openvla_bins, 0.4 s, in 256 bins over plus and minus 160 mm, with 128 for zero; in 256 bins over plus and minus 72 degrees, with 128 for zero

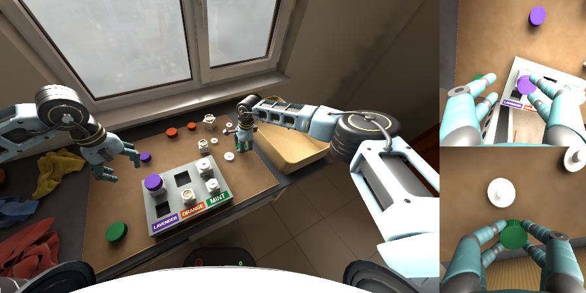R 102 1 686, 0 62 78, -22 -76 61, 21, tips 19 -17 130, 19 20 130, -19 21 130, -19 -19 130. L -297 65 451, 0 63 78, 73 -53 42, 51, tips 19 34 131, 19 -34 131, -19 -34 131, -19 34 131. Base. Head 0 51. Camera 585, 0 -63 -78

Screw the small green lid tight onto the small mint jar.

88 152 59 128 106 101 16 128 128 128 128 128 128 128 128 128 128 128 128 128 128 128 128 128 128 118 128 128 128 128 128 128 128 128 128 128 128 128 128 128 128 128 128
